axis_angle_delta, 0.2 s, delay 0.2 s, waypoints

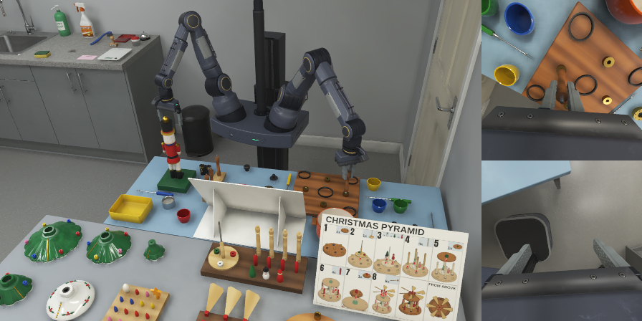R 271 -379 891, 0 0 -100, 0 -100 0, 110. L 364 565 876, 0 -1 -100, 66 -75 0, 17. Base. Camera 1705 822 1902, -71 -40 -58, -45 89 -6

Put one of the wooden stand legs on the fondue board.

right position: 0.1 -0.1 -0.1; rotation: 0.22 -0.97 -0.05 0.1
left position: 0.1 -0.2 -0.8; rotation: 0.95 -0.30 -0.10 0.8; gripper: 0.0
